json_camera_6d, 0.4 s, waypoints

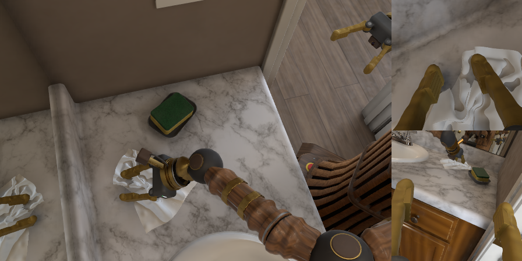R 376 -190 872, -84 52 -18, -55 -76 34, 100. L -155 127 837, -83 26 49, -4 -91 41, 37. Camera 841, 3 -42 -91
{"right": {"position": [0.376, -0.190, 0.872], "rotation": [-0.040, -0.388, -0.921, -0.547, -0.763, 0.345], "gripper": 0.100}, "left": {"position": [-0.155, 0.127, 0.837], "rotation": [-0.551, -0.325, -0.768, -0.042, -0.909, 0.415], "gripper": 0.037}}

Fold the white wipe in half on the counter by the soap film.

{"right": {"position": [0.376, -0.190, 0.872], "rotation": [-0.040, -0.387, -0.921, -0.547, -0.763, 0.345], "gripper": 0.100}, "left": {"position": [-0.105, 0.100, 0.795], "rotation": [-0.576, -0.273, -0.771, -0.123, -0.903, 0.412], "gripper": 0.064}}
